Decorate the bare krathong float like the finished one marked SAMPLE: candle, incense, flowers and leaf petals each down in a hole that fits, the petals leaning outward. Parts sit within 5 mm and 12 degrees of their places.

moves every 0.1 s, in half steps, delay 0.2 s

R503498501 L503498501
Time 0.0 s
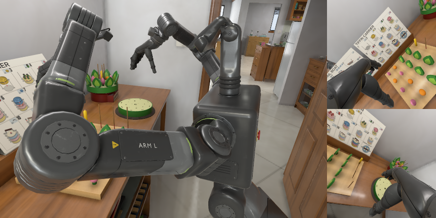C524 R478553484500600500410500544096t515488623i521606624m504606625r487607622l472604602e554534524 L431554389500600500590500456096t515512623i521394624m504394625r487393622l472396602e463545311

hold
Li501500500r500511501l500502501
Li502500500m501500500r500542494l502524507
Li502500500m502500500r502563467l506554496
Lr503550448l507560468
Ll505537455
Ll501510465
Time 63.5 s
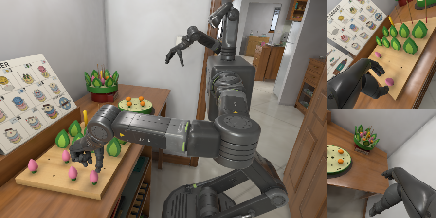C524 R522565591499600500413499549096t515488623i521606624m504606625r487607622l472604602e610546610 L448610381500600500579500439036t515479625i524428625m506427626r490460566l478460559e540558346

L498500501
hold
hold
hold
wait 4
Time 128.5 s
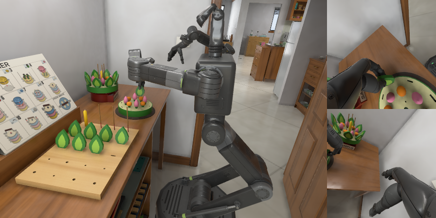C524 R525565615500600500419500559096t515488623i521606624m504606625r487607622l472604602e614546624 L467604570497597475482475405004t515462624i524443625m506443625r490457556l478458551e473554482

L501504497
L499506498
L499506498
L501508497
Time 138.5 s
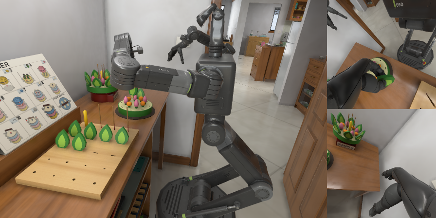C524 R525565615500600500419500559096t515488623i521606624m504606625r487607622l472604602e615546623 L469580515483597480434474430004t515462624i523443625m506443625r490458556l478458551e465545436

L547518632502520499500e510496635
L548528631503520501500e520506635
L545544622503518501500e529506623
L536568598502514499500e529516601
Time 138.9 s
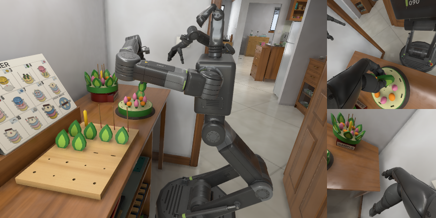C524 R525565615500600500419500559096t515488623i521606624m504606625r487607622l472604602e614546623 L477584539482597482425475439004t515462624i523443625m506443625r490458556l478458551e467544463

L522584569503510501500e522528569
L512580536
L502556511
L499528498
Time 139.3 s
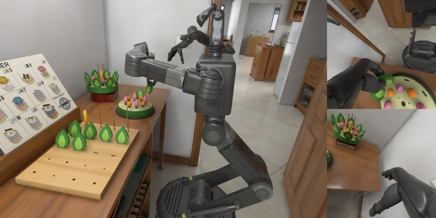C524 R525565615499600500419500559096t515488623i521606624m504606625r487607622l472604602e614546624 L485600559480597484420475446004t515462624i523443625m506443625r490458556l478458551e471549479

hold
L499500498
hold
hold
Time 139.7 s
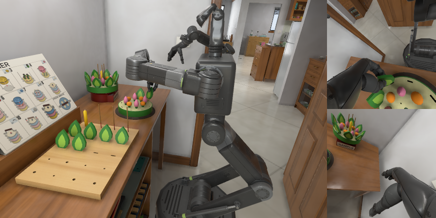C524 R525565614500600500419500558096t515488623i521606624m504606625r487607622l472604602e614546624 L484604559480597485420475446004t515462624i523443625m506443625r490458556l478458551e471551479

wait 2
L499498496
hold
L499498496
hold
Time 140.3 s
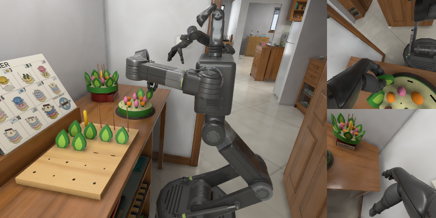C524 R525565615500600500419500559096t515488623i521606624m504606625r487607622l472604602e614546623 L484604559480597485420475446004t515462624i523443625m506443625r490458556l478458551e471552478

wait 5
L501500497501502502500
L502502496502508503500
L502504496502508506500
L501506497
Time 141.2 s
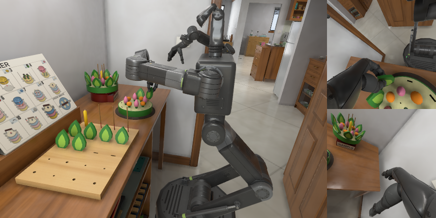C524 R525565615500600500419500559096t515488623i521606624m504606625r487607622l472604602e614546623 L484604558479597486419475447004t515462624i523443625m506443625r490458556l478458551e471552478

L501506497501502502500
L501506497
L499506498
L499508498
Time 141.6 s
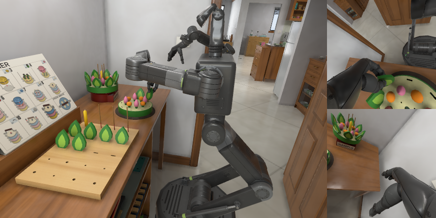C524 R525565615500600500419500559096t515488623i521606624m504606625r487607622l472604602e614546623 L485605558477596487418473449004t515462624i523443625m506443625r490458556l478458551e471552478

L501510497
L501510497
L501510497
L499510498
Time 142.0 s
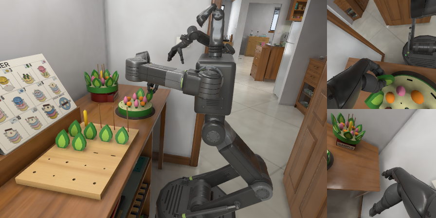C524 R525565615500600500419500559096t515488623i521606624m504606625r487607622l472604602e614546623 L484607558477596487418474449004t515462624i523443625m506443625r490458556l478458551e471553478

L501510497
hold
hold
hold
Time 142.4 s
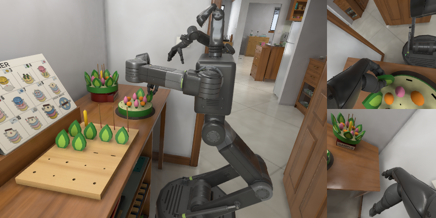C524 R525565615500600500419500559096t515488623i521606624m504606625r487607622l472604602e614546623 L485609558477596487418474449004t515462624i523443625m506443625r490458556l478458551e471555478

Lt500491497i499505498m500505498
L499496498t500498500i500501500m500501500
Lt500501500i500499500m500499500
Lt500501500i500498500m500498500
Lt500501500i500498500m500498500
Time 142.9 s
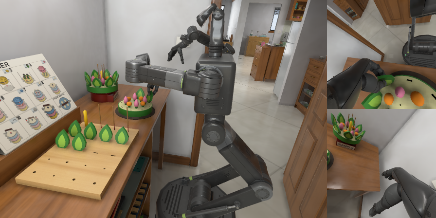C524 R525565615500600500419500559096t515488623i521606624m504606625r487607622l472604602e614546623 L484609558477596487418474449006t515463625i524442625m506442626r490458556l478458551e471555478

Lt500502500i500497500m500498500
Lt500506500i500496500m500496500r500501502l500501501
L502494499i500498500m500497500r500503503l500500503
L507470503r500501506l500501503e504478507
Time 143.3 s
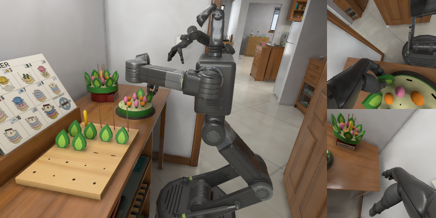C524 R525565615500600500419500559096t515488623i521606624m504606625r487607622l472604602e614546623 L484609558477596487418474449010t515465625i523439625m506440625r490458556l478458551e471555478

L511440502i500499500m500499500r500501504l501502506e506462508
L503408483500498500500t500502500m500498500r500500503e501448490
L488396457500494500500r500500502l500500503e492446462
L464414421500486500500i500499500m500499500r500500502l500500502e480454427
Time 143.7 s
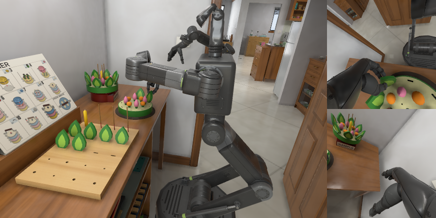C524 R525565615500600500419500559096t515488623i521606624m504606625r487607622l472604602e614547624 L486599558477596487418474449018t515470625i523437625m506436626r490460562l479461557e471548477

L447448391499480498500r500500502e474472395
L433476374499476498500r500500502
L429492372499476498500r500500502
L430500373499476498500e492506376
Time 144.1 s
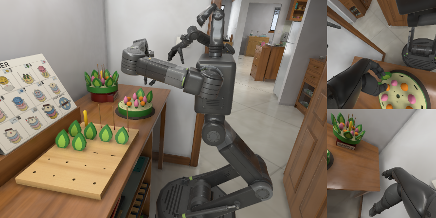C524 R525565614499600500419500559096t515488623i521606624m504606625r487607622l472604602e614547624 L478587542478596485424474441020t514471625i523436625m506435626r490460564l478461559e466542458

L433500374497476499500
L434500376497474499500
L432500372498474501500
L429500372500474500500e526506391
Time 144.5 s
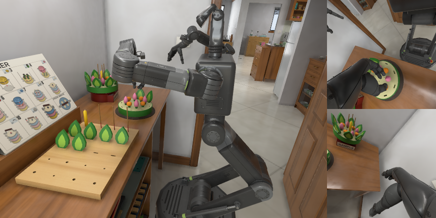C524 R525565615499600500419500559096t515488623i521606624m504606625r487607622l472604602e614547623 L463587514482596481437473427020t514471625i523436625m506435626r490460566l478461559e466544433

L430498373500476500500
L430498373497476499500
L432502372497474499500
L430500373497474499500e536504431
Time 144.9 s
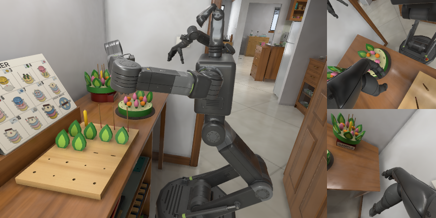C524 R525565614499600500419500559096t515488623i521606624m504606625r487607622l472604602e615546623 L451587492485596478448474418020t514471625i523436625m506435626r490460566l478461559e471546412

L430500373500476500500
L432498375500476500500
L430502373498474501500
L432512375497476499500
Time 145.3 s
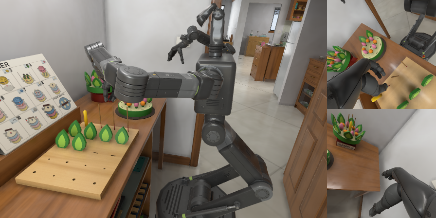C524 R525565614500600500419500559096t515488623i521606624m504606625r487607622l472604602e615546623 L437587466490596476463474411020t514471625i523436625m506435626r490460566l478461559e478548399

L437528379497478499500e518510473
Re498502501 L446554397498482501500e513514480
L459572419498488501500
L475568452
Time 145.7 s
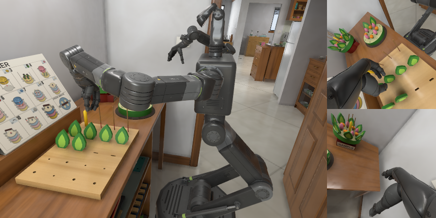C524 R525565614499600500419499559096t515488623i521606624m504606625r487607622l472604602e614547623 L424591442495596474478473406020t514471625i523436625m506435626r490460566l478461559e482551393

L491556475500498500500
L497528492
hold
hold
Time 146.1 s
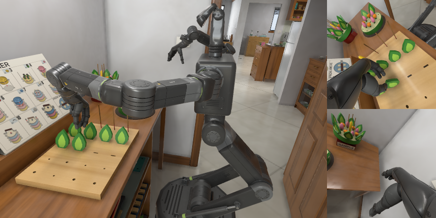C524 R525565614500600500419500559096t515488623i521606624m504606625r487607622l472604602e615546623 L419604433496596474482473405020t514471625i523436625m506435626r490460566l478461559e483555392

hold
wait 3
L501500502
hold
hold
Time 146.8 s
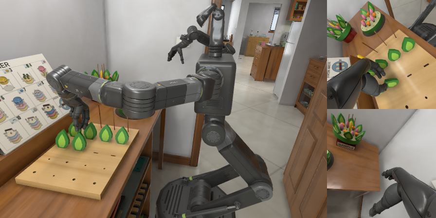C524 R525565614500600500419500559096t515488623i521606624m504606625r487607622l472604602e615546623 L419604433495596473482473405020t514471625i523436625m506435626r490460566l478461559e483555392

hold
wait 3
L498520497
L496540491498500501500
L496552486
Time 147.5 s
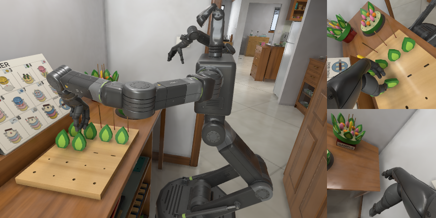C524 R525565614500600500419500559096t515488623i521606624m504606625r487607622l472604602e615546623 L419607433495596473482473405020t514471625i523436625m506435626r490460566l478461559e483555392

L497546485t501496500i500503500m500503500
L499528491t501493500i500505500m500506500
Li500505500
Lt500494500i500505500m500506500
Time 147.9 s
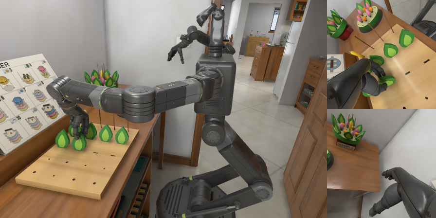C524 R525565614500600500419500559096t515488623i521606624m504606625r487607622l472604602e615546623 L419614430495596473482472406014t515468625i524438625m506438626r490460566l478461559e483559392

L500498500t500494500i500505500m500506500
Lt500494500i500505500m500506500
Lt500496499i500502500m500502499
Lt501490496i499503498m500503497r500500499l501500499
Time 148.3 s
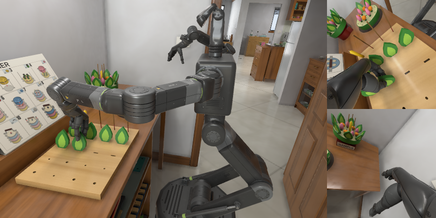C524 R525565614500600500419500559096t515488623i521606624m504606625r487607622l472604602e615546623 L419614430495596473482472406006t515464626i524443626m506444627r490460566l478461559e483559392

Lt501484494i499505497m500506496r500500497l501500497
Lt501483494i499507497m499508496
L500494500t501485494r500500497
L500470500r500500497l500500498
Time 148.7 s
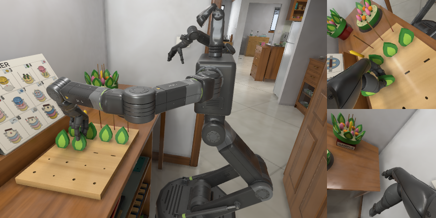C524 R525565614500600500419500559096t515488623i521606624m504606625r487607622l472604602e615546623 L419614430495596473482472406004t515462625i524443625m507443626r490460563l479461557e483559392

L500436500l500500498e500472500
L501398504500496500500r500500497l500499498e501458502
L503372508500492500500e499452506
L503358519500488500500r500499497l500499498e494448513
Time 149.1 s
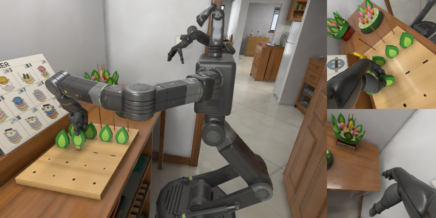C524 R525565614500600500419500559096t515488623i521606624m504606625r487607622l472604602e615546623 L419600431495596473484472405004t515462624i524443625m506444625r490460560l479460554e483554392

L505360530500484500500
L510372555499482498500
L514390579501480497500r500499499l500499498
L520436609502478499500e481466537
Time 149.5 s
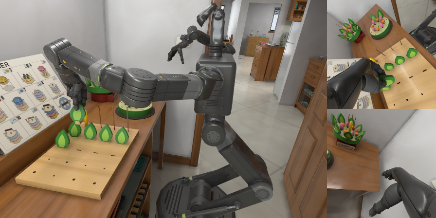C524 R525565614500600500419500559096t515488623i521606624m504606625r487607622l472604602e615546623 L420576437498596473493473404004t515462624i524443625m506444625r490459558l478459552e482544395

L526480629502478499500e482482534
L528516640500478500500r499499499e480494535
L528528640500478500500e475498543
L528532640502478499500e472496552
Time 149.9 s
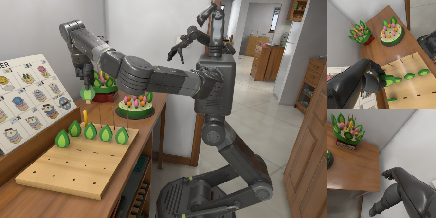C524 R525565614500600500419500559096t515488623i521606624m504606625r487607622l472604602e615546623 L425569461502596473507473404004t515462624i524443625m506444625r490458557l478458551e477539403

L527530638503478501500e470496560
L528530640503478501500e470494570
L527530638503478501500e472494576
L529530637503478501500e472492588
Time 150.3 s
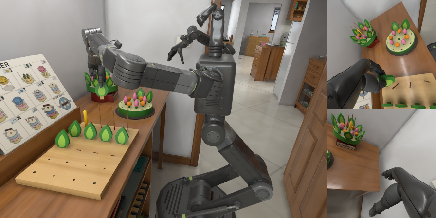C524 R525565614500600500419500559096t515488623i521606624m504606625r487607622l472604602e614547623 L431575489506596474522473406004t515462624i524443625m506444625r490458556l478458551e472538415

L529530637503478501500e478494596
L529532637503478501500e482494603
L529530637503478501500
L529530637503478501500
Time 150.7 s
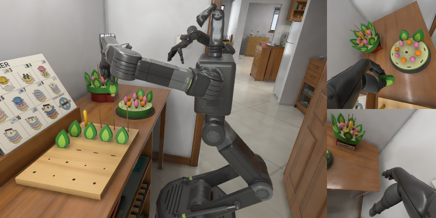C524 R525565615500600500419500559096t515488623i521606624m504606625r487607622l472604602e615546623 L437581517510597476535474410004t515462624i524443625m506444625r490458556l478458551e467537435

L529530637501478502500
L526534634501480502500e513506628
L525538632501482502500i498508497r500499499e524510630
L524552619503486501500e525534620
